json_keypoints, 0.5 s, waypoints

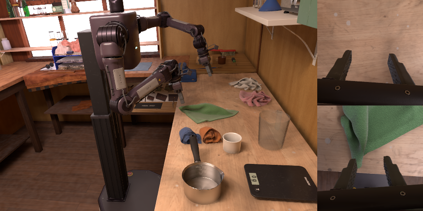R 362 11 973, 26 3 -97, 9 -100 -1, 45. L 544 286 1042, 34 -6 -94, -17 -98 0, 61. Base. Camera 408 -1233 1514, -13 90 -42, 99 11 -7
{"right": {"points": [331.0, 7.5, 1089.1, 358.9, 43.7, 973.4, 365.0, -21.0, 972.9]}, "left": {"points": [503.9, 293.1, 1154.7, 537.1, 245.7, 1041.9, 551.3, 325.7, 1041.8]}, "base": [0.0, 0.0, 0.000]}

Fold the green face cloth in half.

{"right": {"points": [374.6, -78.7, 1094.2, 403.7, -52.1, 976.3, 387.3, -115.0, 976.0]}, "left": {"points": [504.2, 292.8, 1154.5, 537.4, 245.4, 1041.8, 551.5, 325.5, 1041.7]}, "base": [0.0, 0.2, 0.000]}
